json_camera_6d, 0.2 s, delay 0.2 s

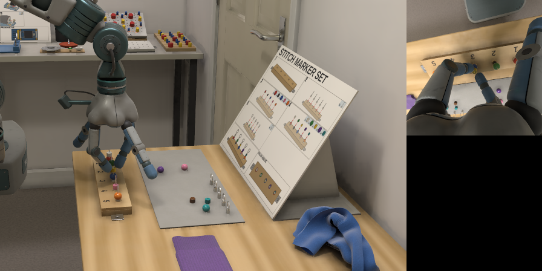R -194 58 1344, -3 94 34, 67 -23 70, 11, tips 0 -15 157, 120 0 141, 0 15 158, -121 0 141. Base. Camera 580, 4 -94 -34
{"arm": {"position": [-0.194, 0.058, 1.344], "rotation": [-0.741, -0.253, 0.622, 0.671, -0.231, 0.705], "gripper": 0.011, "thumb": [0.000, -0.015, 0.157], "index": [0.120, 0.000, 0.141], "middle": [0.000, 0.015, 0.158], "ring": [-0.121, 0.000, 0.141]}, "base": [0.000, 0.000, 0.000]}

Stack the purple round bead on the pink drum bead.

{"arm": {"position": [-0.160, 0.028, 1.365], "rotation": [-0.694, -0.267, 0.669, 0.720, -0.216, 0.660], "gripper": 0.024, "thumb": [0.000, -0.021, 0.157], "index": [0.123, 0.000, 0.139], "middle": [0.000, 0.021, 0.158], "ring": [-0.123, 0.000, 0.139]}, "base": [0.000, 0.000, 0.000]}
